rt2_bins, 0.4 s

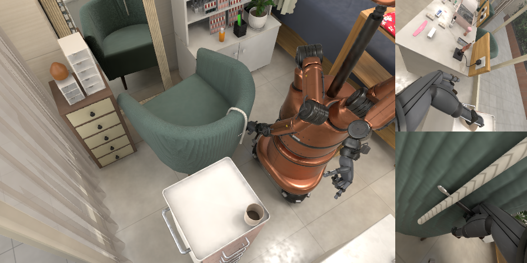R 323 -175 553, 4 -15 -99, 9 -98 15, 0, tips 12 30 105, 19 38 45, 4 37 42, -10 36 44. L 438 387 1049, 98 4 -20, 17 -71 68, 61, tips 13 11 103, 13 -89 104, 5 -36 62, -8 -34 56. Camera 1000 491 1971, -25 -49 -84, -87 49 -3

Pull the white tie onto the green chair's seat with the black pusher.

0 134 130 156 117 108 130 254 128 128 128 128 128 128 128 128 128 128 128 128 128 128 128 128 128 128 62 128 128 128 128 128 128 128 128 128 128 128 128
